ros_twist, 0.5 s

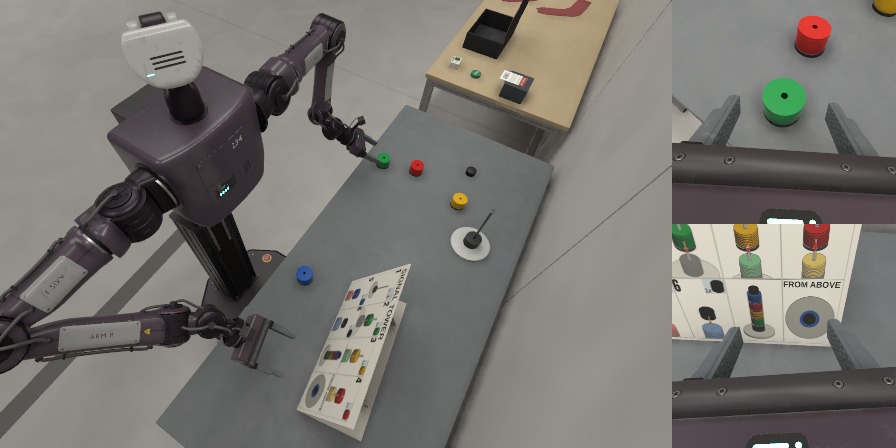R 436 -237 991, 78 24 -58, 29 -96 0, 85. L 248 596 876, 67 46 -58, 57 -82 1, 86. Base. Camera 635 -356 1937, -27 46 -85, 84 54 3

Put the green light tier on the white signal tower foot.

right_twist: {linear: {x: 0.000, y: -0.001, z: 0.000}, angular: {x: 0.00, y: 0.00, z: 0.00}}
right_gripper: {position: 0.085}
left_twist: {linear: {x: 0.029, y: 0.019, z: -0.036}, angular: {x: 0.00, y: 0.00, z: 0.00}}
left_gripper: {position: 0.086}
cmd_vel: {linear: {x: 0.000, y: 0.000}, angular: {z: 0.000}}
